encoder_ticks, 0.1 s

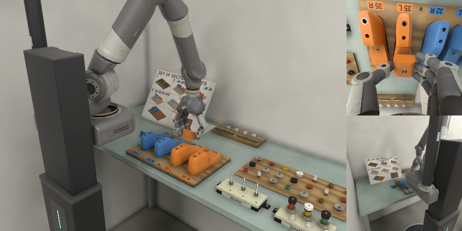R joints 63 28 43 133 -45 36 -92, 412 -152 130, 1 2 -100, -1 100 2, 51, tips 0 -37 175, 30 36 178, 0 38 178, -30 36 178. Torso joints 862. Base. Camera -545 -892 709, 69 61 -38, 66 -75 1
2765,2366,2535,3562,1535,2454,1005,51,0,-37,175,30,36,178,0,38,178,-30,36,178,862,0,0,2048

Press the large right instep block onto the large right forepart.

2832,2384,2522,3523,1530,2479,906,37,0,-3,163,30,16,173,0,15,172,-30,17,173,862,0,0,2048
